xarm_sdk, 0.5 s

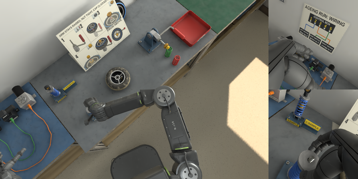R 526 83 142, -5 20 -98, 98 22 0, 40, tips 13 11 104, 20 64 106, 5 64 105, -9 36 47, -18 35 43. L 415 370 418, 79 -29 -54, -32 -95 5, 81, tips 13 10 103, 18 -89 104, 3 -89 105, -11 -90 102, -24 -88 86. Base. Camera 247 -73 1125, 27 -11 -96, -41 -91 -1
right.set_servo_cartesian([526.0, 83.5, 141.6, -180.0, -12.0, 102.8])
right.set_gripper_position(424)
right.move_thumb(13.0, 11.4, 104.5)
right.move_index(20.3, 64.4, 105.8)
right.move_middle(5.4, 64.0, 105.3)
right.move_ring(-8.9, 35.9, 47.0)
right.move_little(-18.3, 35.3, 42.9)
left.set_servo_cartesian([414.6, 369.9, 417.5, 174.9, -56.9, -14.1])
left.set_gripper_position(850)
left.move_thumb(12.6, 10.3, 103.3)
left.move_index(17.8, -89.0, 104.3)
left.move_middle(3.3, -89.5, 105.3)
left.move_ring(-10.6, -90.1, 102.1)
left.move_little(-23.7, -87.9, 85.8)
base.move(0.0, 0.0, 0.0)

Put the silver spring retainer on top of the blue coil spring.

right.set_servo_cartesian([525.9, 83.5, 142.0, -180.0, -11.9, 102.8])
right.set_gripper_position(593)
right.move_thumb(13.0, 4.5, 104.5)
right.move_index(20.2, 73.3, 105.5)
right.move_middle(5.5, 73.4, 105.3)
right.move_ring(-8.4, 33.8, 50.7)
right.move_little(-17.9, 33.6, 46.6)
left.set_servo_cartesian([414.5, 369.9, 417.6, 175.1, -56.9, -14.3])
